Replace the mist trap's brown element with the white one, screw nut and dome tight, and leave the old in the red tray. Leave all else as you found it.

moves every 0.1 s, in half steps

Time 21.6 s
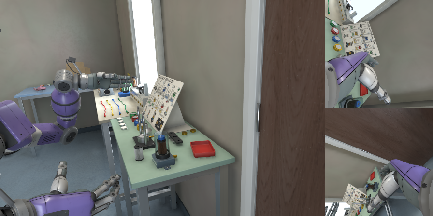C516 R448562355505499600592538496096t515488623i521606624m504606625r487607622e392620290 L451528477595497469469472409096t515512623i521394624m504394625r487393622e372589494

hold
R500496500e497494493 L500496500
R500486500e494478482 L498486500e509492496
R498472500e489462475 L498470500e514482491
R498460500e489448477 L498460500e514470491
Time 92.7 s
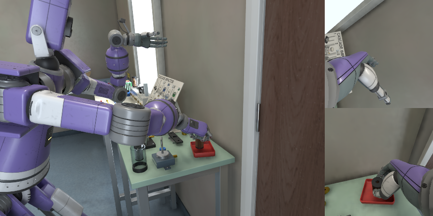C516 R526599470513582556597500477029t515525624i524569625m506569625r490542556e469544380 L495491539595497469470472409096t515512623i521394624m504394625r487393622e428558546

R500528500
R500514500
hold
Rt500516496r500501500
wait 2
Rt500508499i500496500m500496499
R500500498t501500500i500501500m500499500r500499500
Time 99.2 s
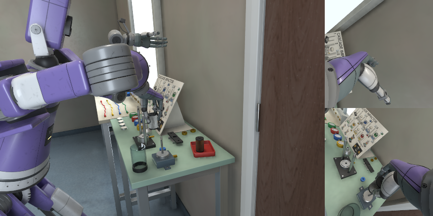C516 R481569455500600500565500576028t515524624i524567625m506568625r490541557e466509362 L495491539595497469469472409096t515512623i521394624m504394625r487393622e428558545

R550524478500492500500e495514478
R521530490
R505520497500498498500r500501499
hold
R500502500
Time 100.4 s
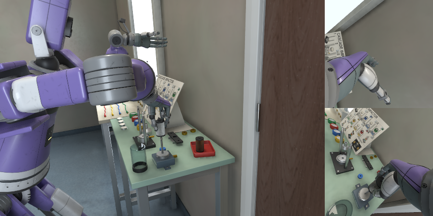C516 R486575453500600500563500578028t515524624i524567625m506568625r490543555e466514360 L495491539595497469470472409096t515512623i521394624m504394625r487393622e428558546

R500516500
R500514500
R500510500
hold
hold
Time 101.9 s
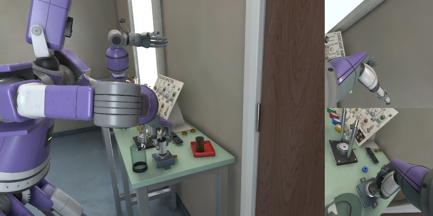C516 R486595453500600500563500578028t515524624i524567625m506568625r490543555e467526361 L495491539595497469470472409096t515512623i521394624m504394625r487393622e428558546

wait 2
Rt501513497i499494498m500494498
Rt500504499i500498499m500498499
Rt500499500i500501500m500501500
Rt500499500i500501500m500501500
Rt500499500i500502500m500502500
R500500500t500498500i500503500m500502500
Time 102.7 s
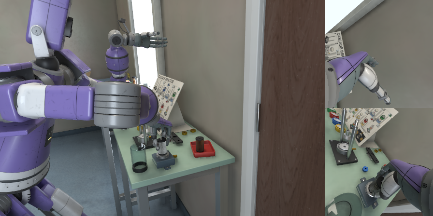C516 R486595453500600500563500578032t515522624i524569625m506570625r490543555e467527361 L495491539595497469470472409096t515512623i521394624m504394625r487393622e428558546

Rt500495500i500506500m500506500r500499502
R500494500500498500500t500494500i500507500m500506500r500499505
R500472500500488500500t500496500m500505500r500499506
R500448502500476500500r500499505
R500434510500456502500r500499505
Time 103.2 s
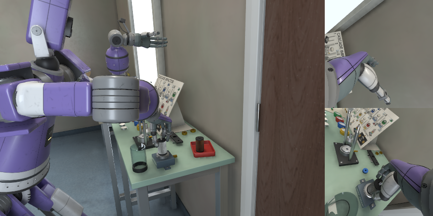C516 R486590453500600500556500583045t515517624i524577625m506577625r490541561e467522360 L495491539595497469470472409096t515512623i521394624m504394625r487393622e428558546

R500432518500438502500r500499504
R501444539500428500500
R503472568500422498500r500500502e524530565
R503498589500414500500e530572593
R501526584500408502500
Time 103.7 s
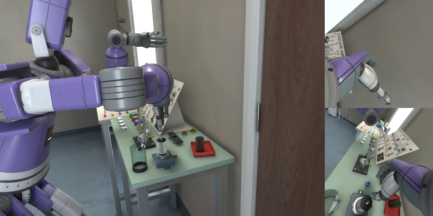C516 R486579467500600499493501600046t515516624i524577625m506577625r490540566e470522373 L495491539595497469470472409096t515512623i521394624m504394625r487393622e428558546

R500552572500402500500
R501578543502410498500
R500592518502422498500
R502580502500440498500
R502556500500460498500
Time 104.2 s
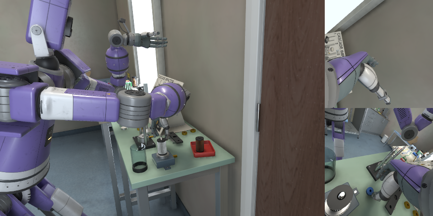C516 R485598477499600500426499567046t515516624i524577625m506577625r490540566e469541402 L495491539595497469470472409096t515512623i521394624m504394625r487393622e428558545

R502530498500480498500
hold
hold
hold
hold
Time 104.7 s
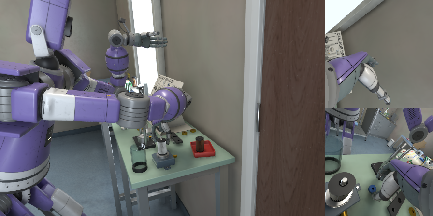C516 R486602477500600500420500561046t515516624i524577625m506577625r490540566e468543405 L495491539595497469470472409096t515512623i521394624m504394625r487393622e428558545

R502510500
R502522502e499506512
R502532502e497508514
R502534500
R502530500
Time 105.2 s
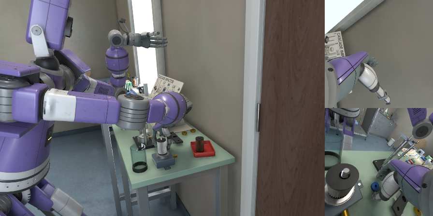C516 R486608478500600500421500561046t515516624i524577625m506577625r490540566e467545407 L495491539595497469470472409096t515512623i521394624m504394625r487393622e428558546

R502524500
R500516502
R500510500
hold
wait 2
Rt500506500i500495500m500495500
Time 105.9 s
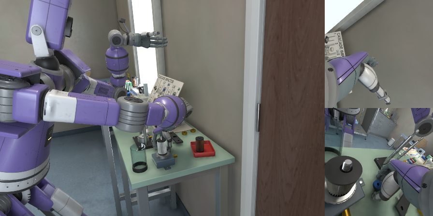C516 R486612478500600500421500561046t515516624i524577625m506577625r490540566e466547409 L495491539595497469470472409096t515512623i521394624m504394625r487393622e428558546

Rt500511500i500489500m500489500
Rt500512500i500489500m500488500
Rt500511500i500489500m500488500
Rt500502500i499499500m500499500
R500496500500498500500t501508497i499497499m500497498r500500498
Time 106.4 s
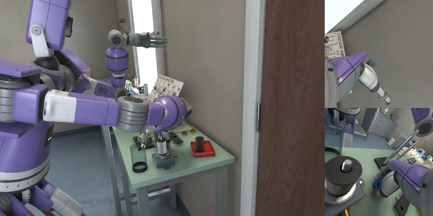C516 R486611478500600500421500561022t515527625i524565626m506564626r490540566e466547409 L495491539595497469470472409096t515512623i521394624m504394625r487393622e428558546

R500472500500490500500t502516495i499494498m500495497r500500497
R500442502500480500500t502518494i499491497m500492496
R500412502500462500500t502518495i498489497m500491497r500500497
R498394500498446500500r500500497
R498388491498434500500r500500497
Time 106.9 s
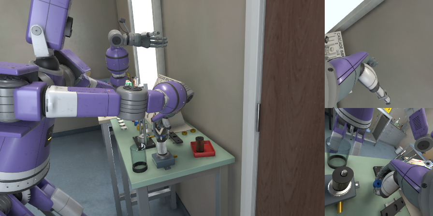C516 R486594478500600500407500538020t515530624i524565625m506564625r490541562e466538415 L495491539595497469470472409096t515512623i521394624m504394625r487393622e428558546

R499388479500424500500i499490497r500500497
R499414449500412502500e490440535
R498448420498404500500r500501497e512446484
R499478403498402500500e523452444
R498502401498408502500e524462432
